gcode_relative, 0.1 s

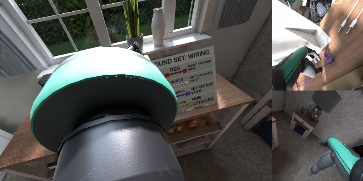R 535 -39 258, 0 0 -100, 100 0 0, 96, tips 15 -12 123, 21 106 124, 4 106 125, -13 107 122, -28 104 102. L 229 666 61, 27 0 -96, 3 100 1, 22, tips 15 -28 125, 24 -66 125, 6 -66 125, -10 -40 67, -21 -39 60. Base. Head 77 41. Camera 83 82 520, 8 73 -67, 96 -23 -14

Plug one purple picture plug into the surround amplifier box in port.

T2 G91 G1 X-0.3 Y-0.2 Z-0.5
